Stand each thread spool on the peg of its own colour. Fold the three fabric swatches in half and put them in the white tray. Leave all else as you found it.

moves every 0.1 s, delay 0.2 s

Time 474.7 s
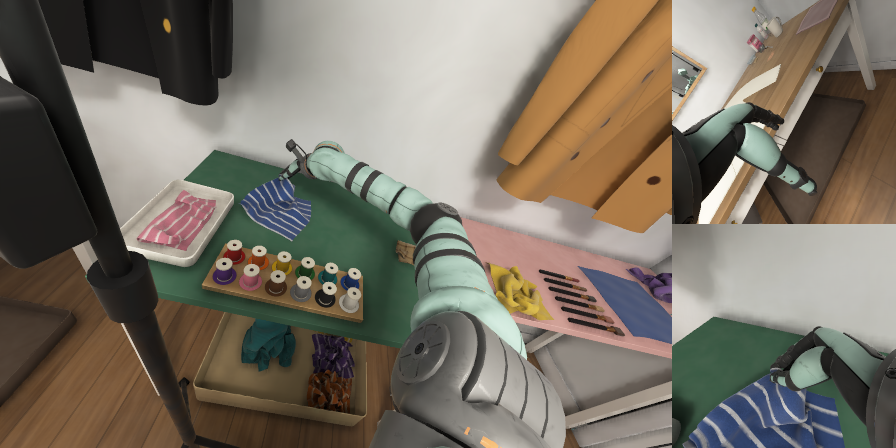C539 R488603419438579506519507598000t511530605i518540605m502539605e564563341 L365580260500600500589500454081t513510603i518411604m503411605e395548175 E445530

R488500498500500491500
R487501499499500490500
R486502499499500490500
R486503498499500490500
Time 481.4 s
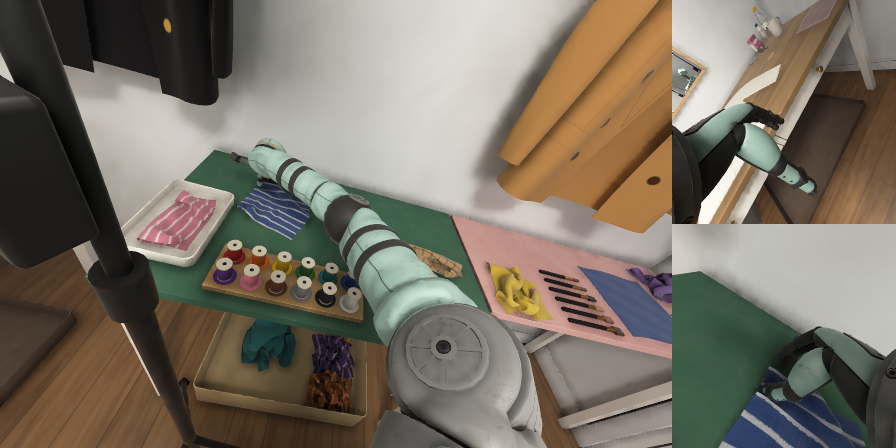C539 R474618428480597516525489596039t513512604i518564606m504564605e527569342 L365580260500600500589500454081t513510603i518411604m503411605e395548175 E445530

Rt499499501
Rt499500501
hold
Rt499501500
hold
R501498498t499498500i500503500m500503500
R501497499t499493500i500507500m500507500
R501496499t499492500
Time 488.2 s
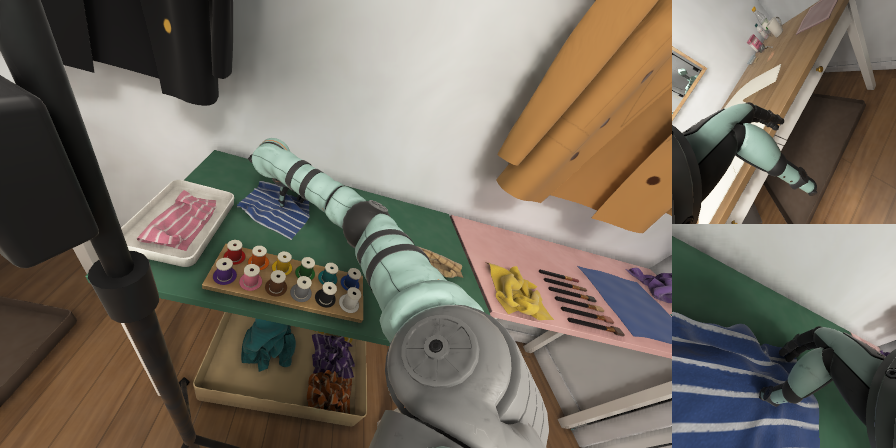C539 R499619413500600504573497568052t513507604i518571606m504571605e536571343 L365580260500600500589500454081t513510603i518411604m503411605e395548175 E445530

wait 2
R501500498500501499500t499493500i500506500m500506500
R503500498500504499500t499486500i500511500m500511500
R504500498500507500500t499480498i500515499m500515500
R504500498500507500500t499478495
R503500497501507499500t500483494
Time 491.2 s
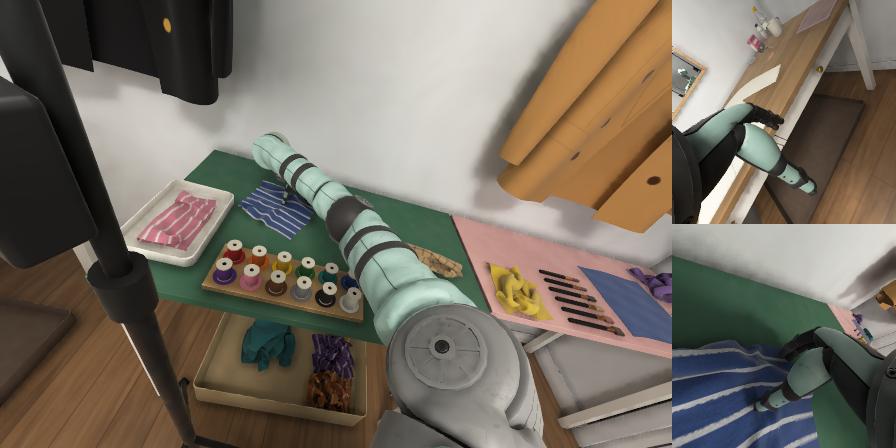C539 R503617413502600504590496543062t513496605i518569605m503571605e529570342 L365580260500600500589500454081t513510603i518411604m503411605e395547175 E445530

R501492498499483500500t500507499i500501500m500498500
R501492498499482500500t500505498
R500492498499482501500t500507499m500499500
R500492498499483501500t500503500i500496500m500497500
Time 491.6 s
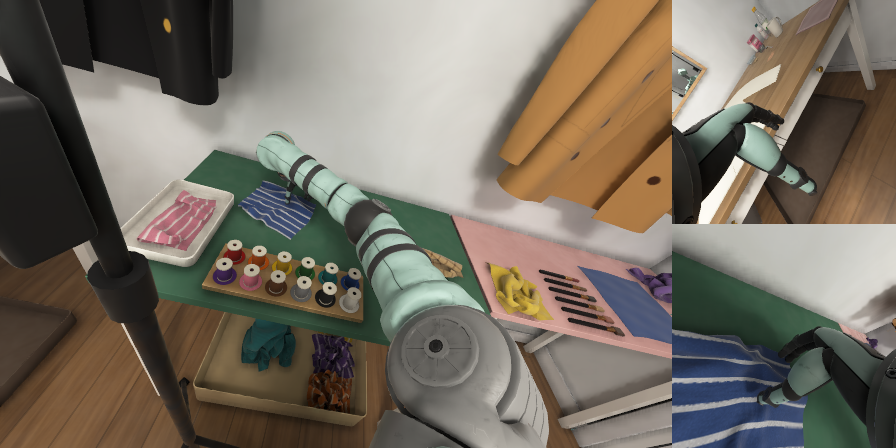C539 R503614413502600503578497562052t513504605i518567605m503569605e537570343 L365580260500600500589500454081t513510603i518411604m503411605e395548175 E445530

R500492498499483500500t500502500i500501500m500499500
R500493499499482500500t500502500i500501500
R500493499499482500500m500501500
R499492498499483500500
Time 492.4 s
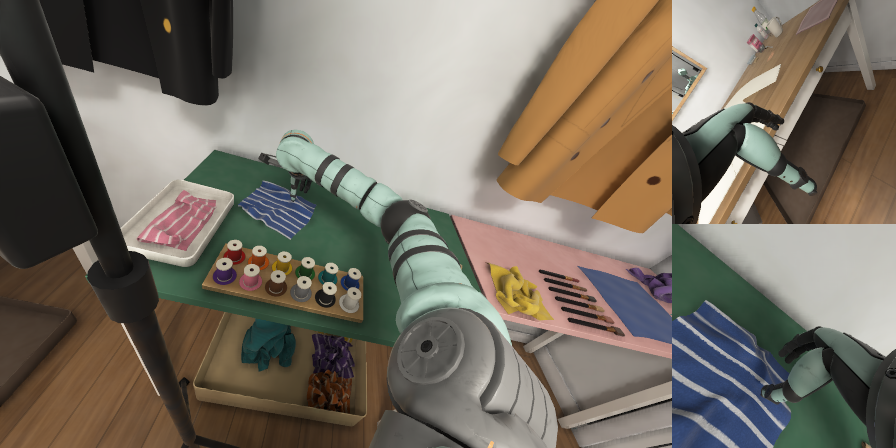C539 R502609412501600501535499594046t513510604i518569605m503568605e553566343 L365580260500600500589500454081t513510603i518411604m503411605e395548175 E445530

R498493498500482500500
R498493497500483501500
R497493497499483501500
R497494497499483500500e505494500
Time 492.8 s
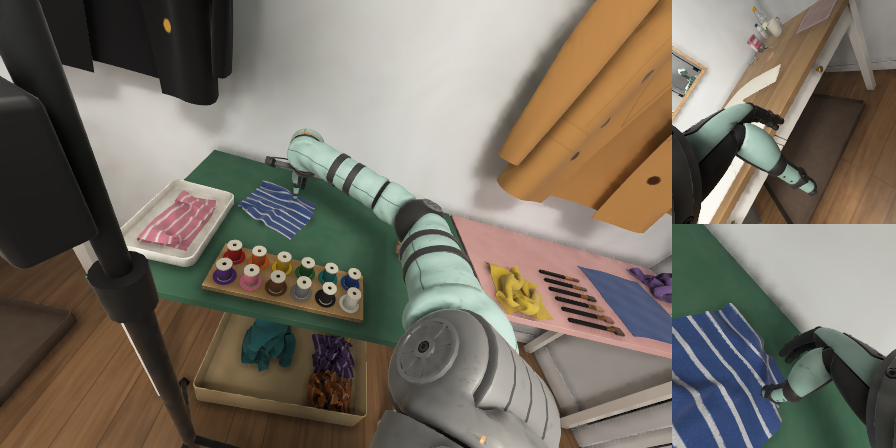C539 R501607412501600500505500600046t513510604i518569605m503568605e560563342 L365580260500600500589500454081t513510603i518411604m503411605e395548175 E445530

R497493497500483500500
R497494497500483501500
R497494497500483501500
R497494497500483500500
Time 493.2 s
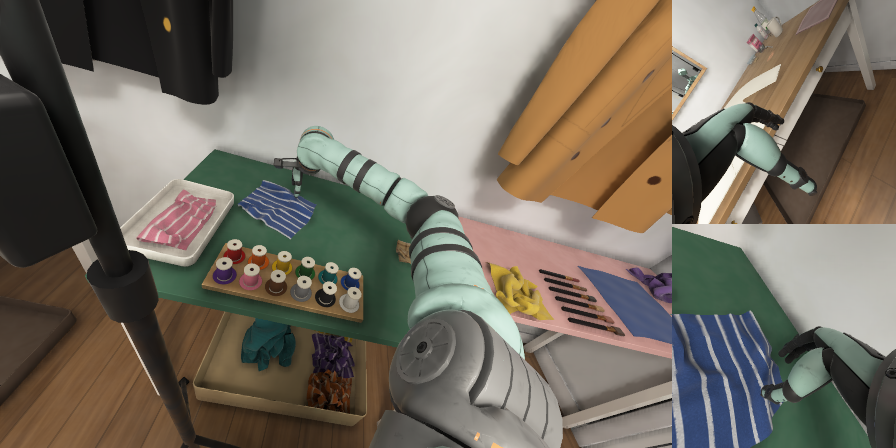C539 R500605411500600499478501598046t513510604i518569605m503568605e564560342 L365580260500600500589500454081t513510603i518411604m503411605e395547175 E445530

R497494497500483500500
R496495497500482500500
R496496496500482500500
R496497496500483501500
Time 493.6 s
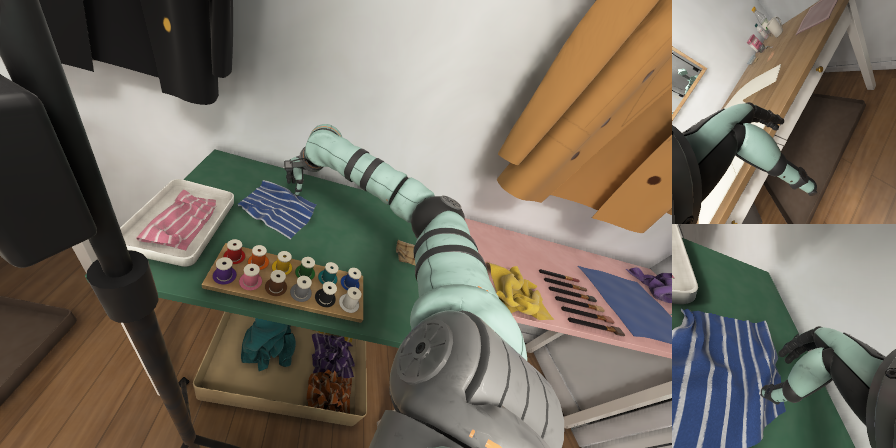C539 R498603410501600500456501590046t513510604i518569605m503568605e566560342 L365580260500600500589500454081t513510603i518411604m503411605e395547175 E445530

R496497496500483501500
R495497496500483500500
R495498496500483500500
R495499497500483500500
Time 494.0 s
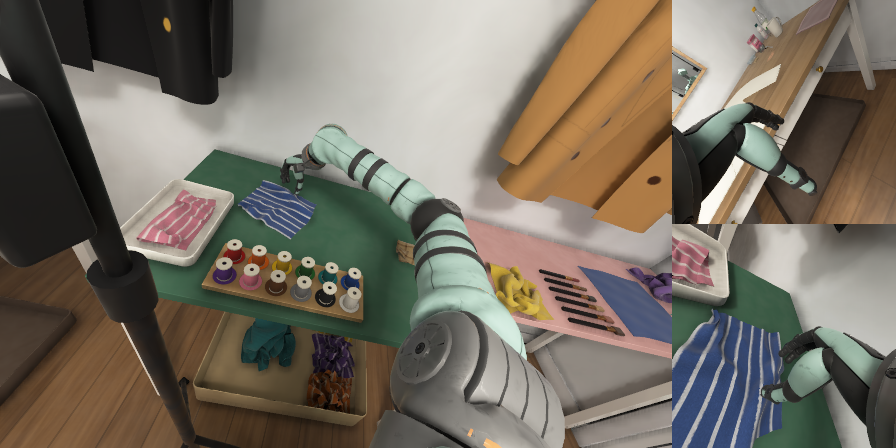C539 R495603409500600499431501573046t513510604i518569605m503568605e565562341 L365580260500600500589500454081t513510603i518411604m503411605e395547175 E445530

R495499497500483500500
R495500496500483500500
R496500496500483500500
R497499497500485500500
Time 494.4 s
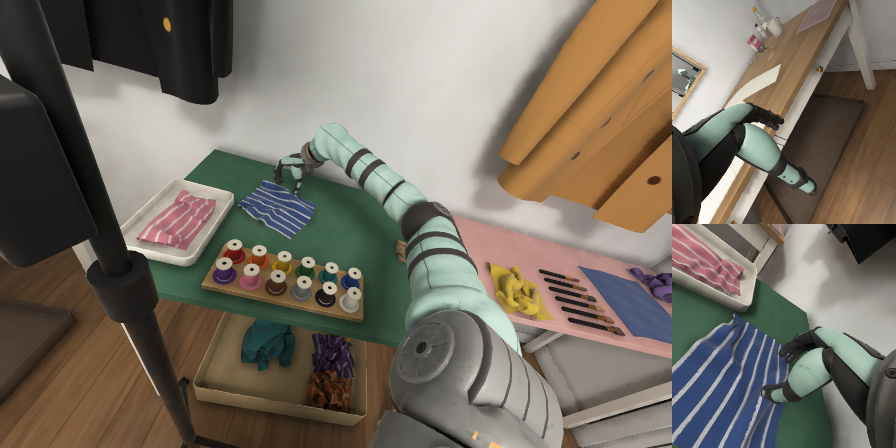C539 R493603408500600499415501552046t513510604i518569605m503568605e561565342 L365580260500600500589500454081t513510603i518411604m503411605e395547175 E445530

R498500497500490500500
R499499498500495500500
R500498498500498500500
hold
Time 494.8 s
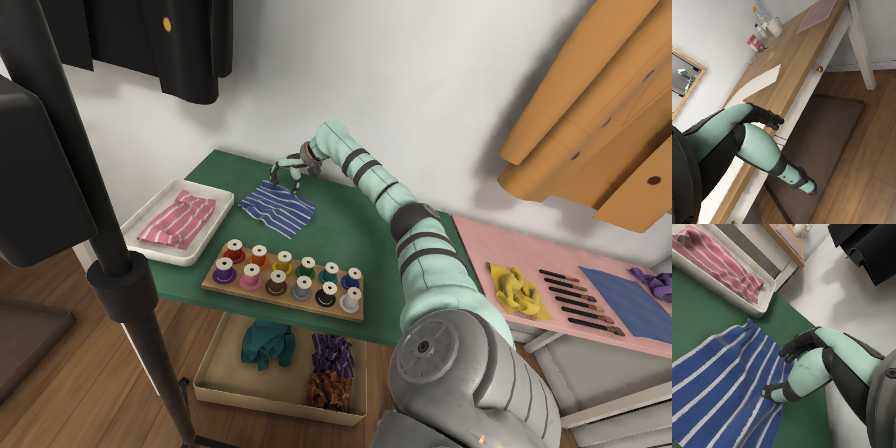C539 R492604407500600499408500538046t513510604i518569605m503568605e558566342 L365580260500600500589500454081t513510603i518411604m503411605e395547175 E445530

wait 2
R501499499
R501501499
R501503498
R501505498500499500500
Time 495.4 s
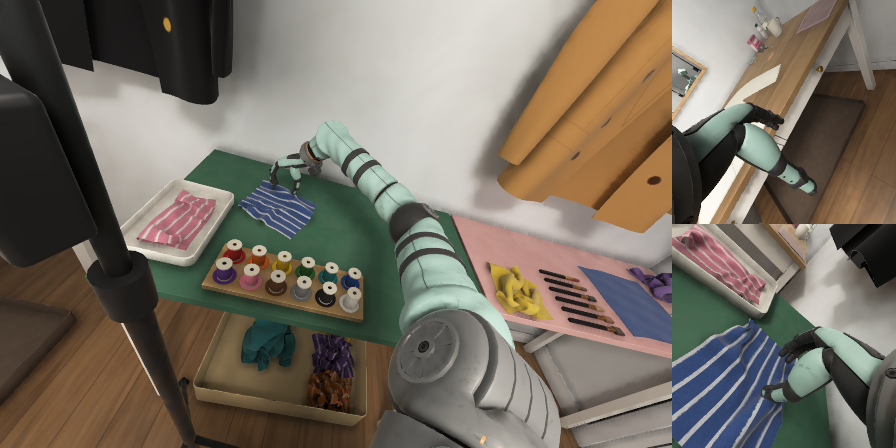C539 R492604408500600499407501537046t513510604i518569605m503568605e557566343 L365580260500600500589500454081t513510603i518411604m503411605e395547175 E445530

R501507499
R501510499501499501500
R501512498501499501500
R501513498500499501500
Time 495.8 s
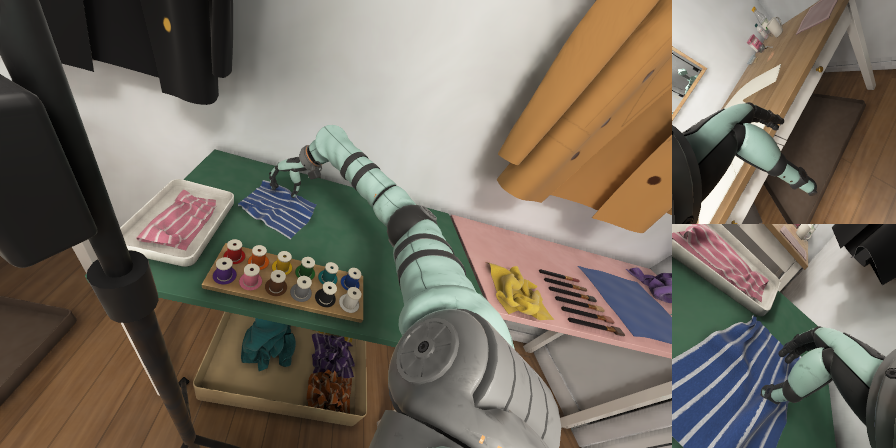C539 R492608408500600499407500536046t513510604i518569605m503568605e557569342 L365580260500600500589500454081t513510603i518411604m503411605e395547175 E445530

R500512499
R500510499501499501500
R501508498
R501506498
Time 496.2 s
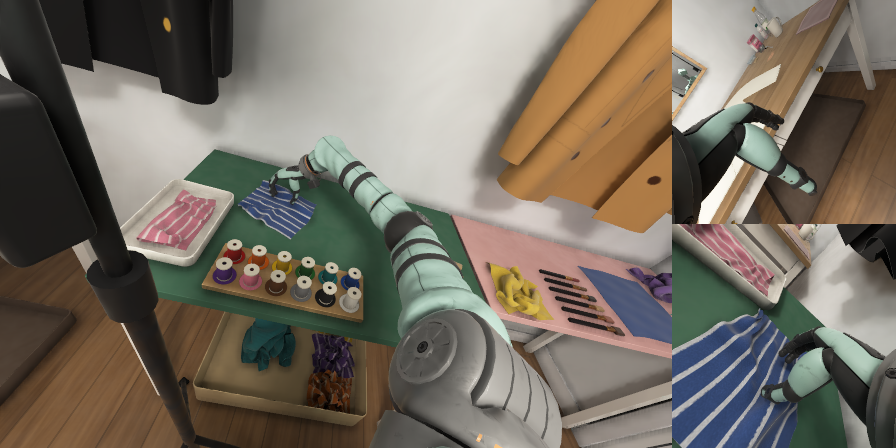C539 R492614408499600499406499535046t513510604i518569605m503569605e556572341 L365580260500600500589500454081t513510603i518411604m503411605e395547175 E445530

R501503499
R501501499
R500500498
hold
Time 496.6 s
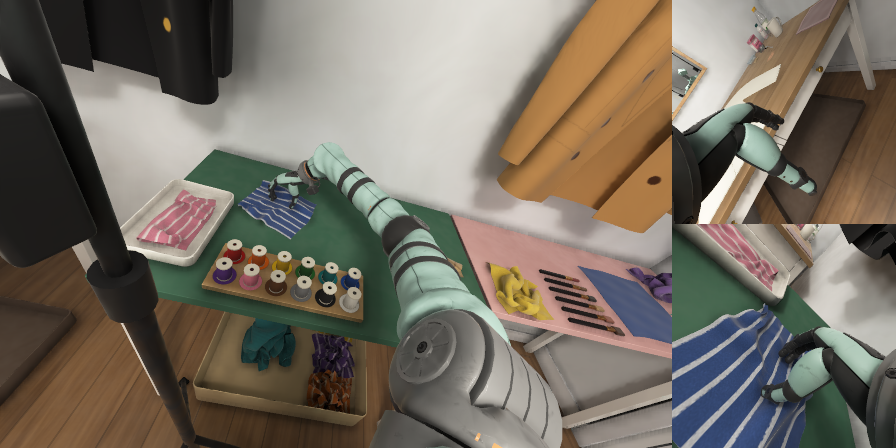C539 R492617408498600500406498534046t513510604i518569605m503568605e556573341 L365580260500600500589500454081t513510603i518411604m503411605e395547175 E445530

R500498498500499500500
hold
hold
hold
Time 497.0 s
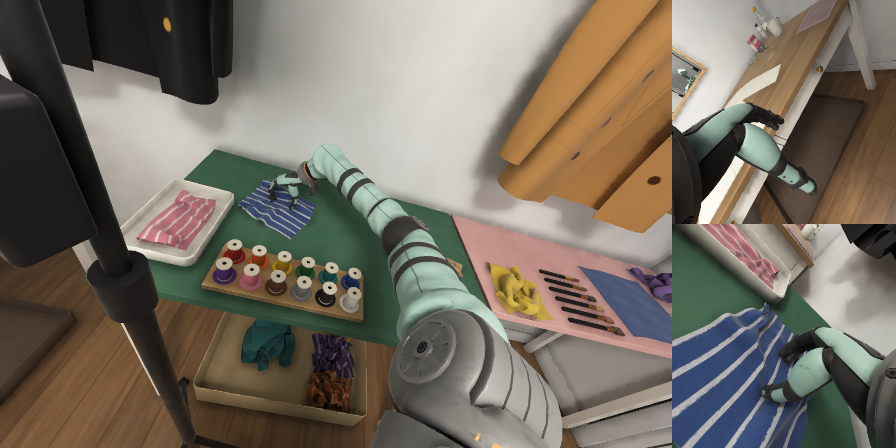C539 R492618408498600500406498533046t513510604i518569605m503568605e556573341 L365580260500600500589500454081t513510603i518411604m503411605e395547175 E445530

R501499499
R501501499
R500502498
R500502498
R501502499
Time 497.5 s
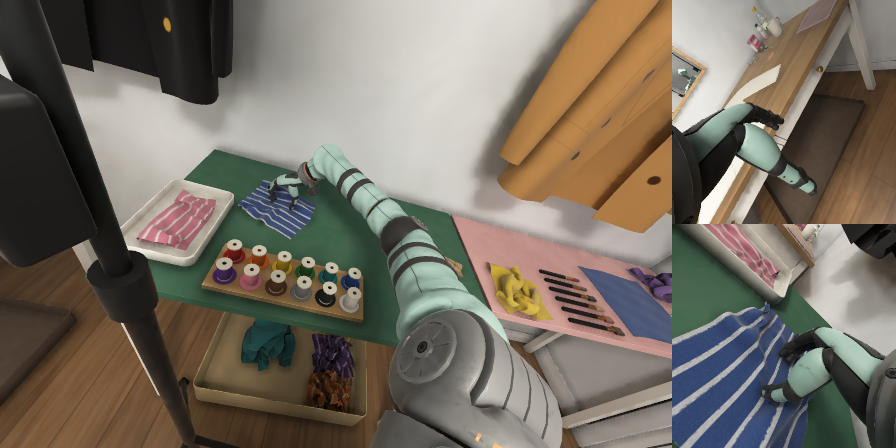C539 R492619408498600500406498533046t513510604i518569605m503568605e555574341 L365580260500600500589500454081t513510603i518411604m503411605e395547175 E445530

R501502499
hold
hold
hold
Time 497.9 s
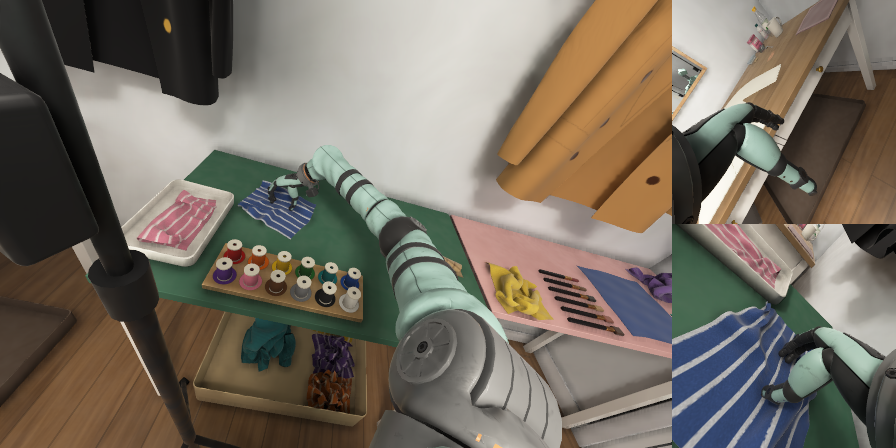C539 R492619408498600500406499533046t512510604i518569605m503569605e555574341 L365580260500600500589500454081t513510603i518411604m503411605e395548175 E445530

Rt501505500i500495500m500495500
R501501499
Ri500495500
Rt501505500i500495500m500495500
Ri500495500m500495500
Rt501501500i500495500m500495500
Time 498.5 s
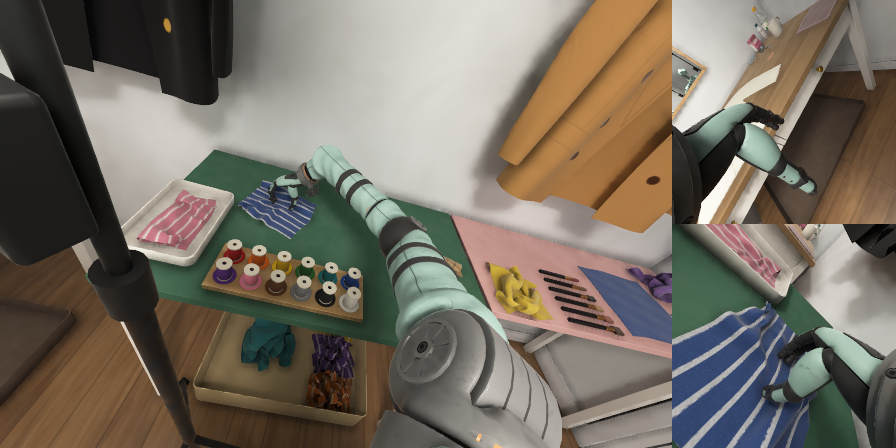C539 R492619408498600500406499533042t512510604i518564605m503565605e555574341 L365580260500600500589500454081t513510603i518411604m503411605e395548175 E445530

Ri500495500m500495500
Ri500495500m500495500
Ri500495500m500495500
R501502499i500495500m500494500
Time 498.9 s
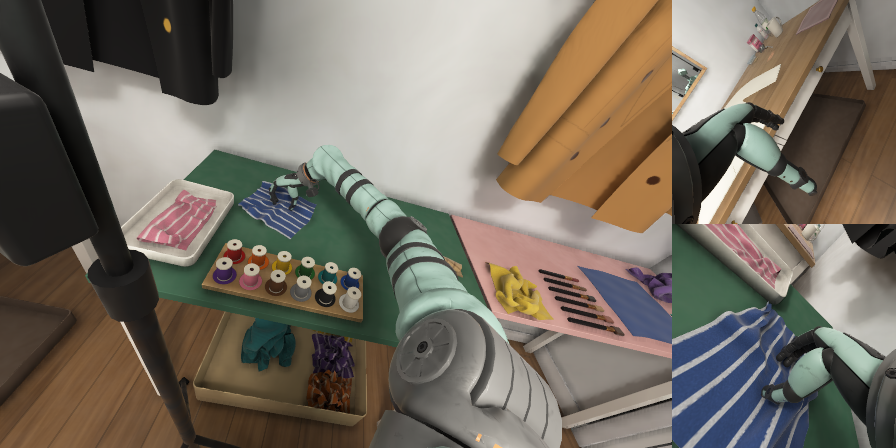C539 R492619408498600500406498533038t512510604i518558605m503561605e555574341 L365580260500600500589500454081t513510603i518411604m503411605e395548175 E445530

Ri500495500m500499500
Ri500495500
Ri500495500
Ri500494500
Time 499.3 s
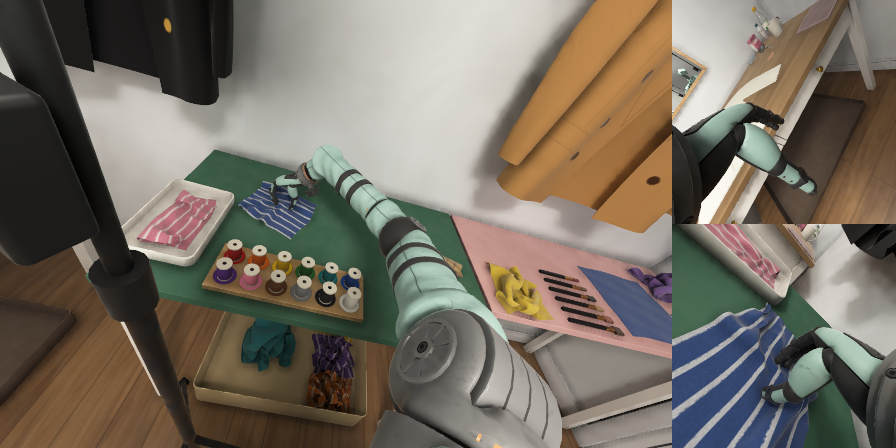C539 R492619408498600500406498533035t512509604i518553605m503560606e555574341 L365580260500600500589500454081t513510603i518411604m503411605e395548175 E445530

Ri500493499
Rt500507500i500495498m500497499
Rt501516498i499489496m500494498
R503503498t501523496i499484494m500492498
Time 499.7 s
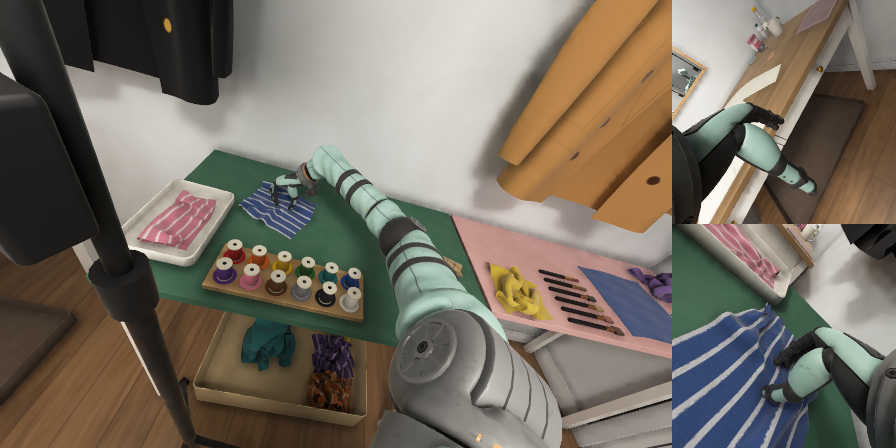C539 R492619408497600500406498534032t513510604i518551607m503560606e555574341 L365580260500600500589500454081t513510603i518411604m503411605e395548175 E445530

Rt502524495i499486494m501493498
Rt502522495i499491496m501494499
Rt501515496i499494498m500494499
Ri499495499m500495499
